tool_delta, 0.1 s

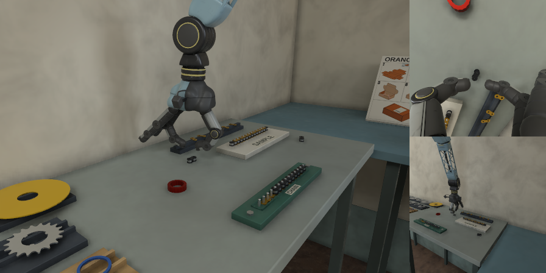R -38 259 736, -6 100 2, -92 -6 38, 27, tips 0 -26 158, 30 125 157, 0 24 160, -30 125 157. Camera 1159, 0 30 95, 100 0 0

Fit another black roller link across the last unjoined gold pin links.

R500499502500500500500t500500500i500500500m500500500r500499501
